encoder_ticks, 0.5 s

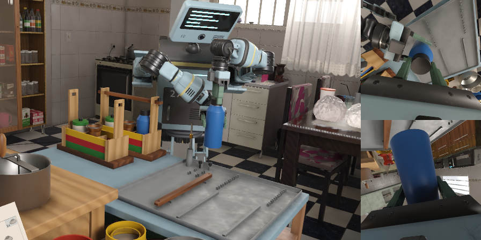R joints 128 -7 -121 95 -151 86 -57, 587 78 1019, 97 -1 -25, 1 100 0, 73. L joints 131 14 -90 65 104 -100 -24, 578 78 1119, 1 0 -100, 97 22 1, 46. Torso joints 431. Base. Camera 2108 -152 1397, -97 6 -23, 4 100 7
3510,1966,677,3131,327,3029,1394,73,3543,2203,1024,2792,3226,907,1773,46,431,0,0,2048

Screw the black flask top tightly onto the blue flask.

3511,1968,679,3133,329,3027,1393,63,3517,2201,1072,2789,3188,882,1103,37,430,0,0,2048
